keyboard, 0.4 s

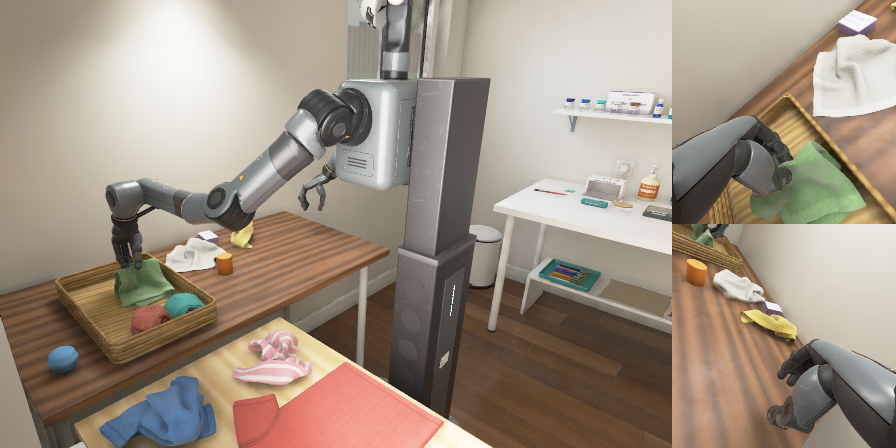R -80 517 1531, 0 100 -1, -99 0 16, 39, tips 17 19 124, 26 75 125, 6 75 125, -15 75 121. L -559 551 1082, 25 94 -24, 67 -35 -65, 4, tips 13 -39 122, 24 -58 124, 6 -61 125, -13 -54 121. Base. Camera 1378, 1 36 93, 100 -2 0

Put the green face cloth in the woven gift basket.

L> a14 f23 w13 i3 j3 x4
